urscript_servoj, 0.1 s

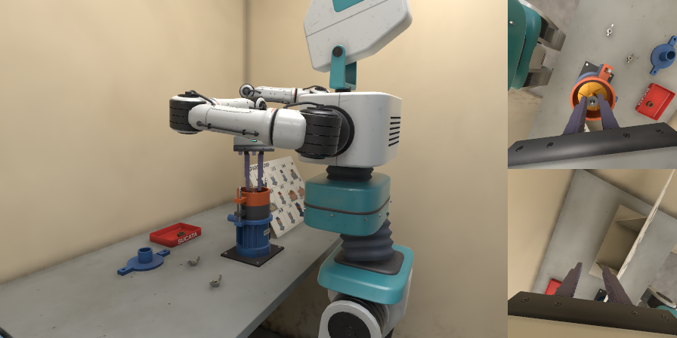R joints 115 37 -110 65 -70 95 -80, 565 -300 303, 0 0 -100, -97 -26 0, 50. L joints 97 13 -85 107 -82 95 -143, 350 -5 230, 0 0 -100, 84 54 0, 27. Torso joints 401. Base. Camera -190 880 457, 51 -84 -16, -85 -52 1
servoj([2.0079, 0.6416, -1.9130, 1.1315, -1.2290, 1.6556, -1.3887]) # right
rq_move(155) # right
servoj([1.6870, 0.2331, -1.4812, 1.8649, -1.4234, 1.6511, -2.4994]) # left
rq_move(202) # left
set_torso([0.401])
set_base([0.000, 0.000, 0.0000])

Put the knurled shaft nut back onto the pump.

servoj([2.0064, 0.6390, -1.9131, 1.1267, -1.2287, 1.6560, -1.3909]) # right
servoj([1.6754, 0.2354, -1.4729, 1.8659, -1.4415, 1.6593, -2.7294]) # left
rq_move(172) # left
set_base([0.000, 0.000, -0.0001])
